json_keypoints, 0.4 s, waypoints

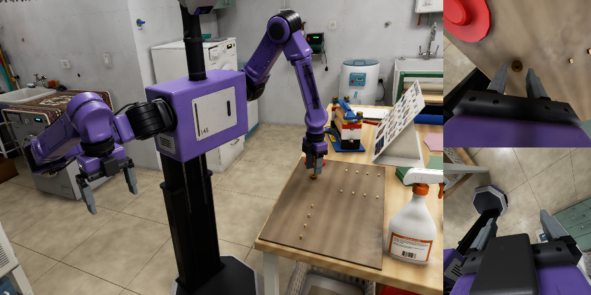R 258 -460 270, 0 0 -100, 0 -100 0, 94. L 352 282 56, 0 0 -100, 91 -41 0, 42. Base. Camera 908 -674 661, -68 60 -42, 69 72 -9
{"right": {"points": [258.3, -460.1, 389.7, 258.3, -403.1, 269.7, 258.3, -517.1, 269.7]}, "left": {"points": [352.4, 282.0, 176.4, 380.4, 269.3, 56.4, 324.3, 294.6, 56.4]}, "base": [0.0, 0.0, 0.000]}

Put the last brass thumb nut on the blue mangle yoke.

{"left": {"points": [352.6, 281.3, 143.0, 380.7, 268.5, 23.0, 324.7, 293.9, 23.0]}}
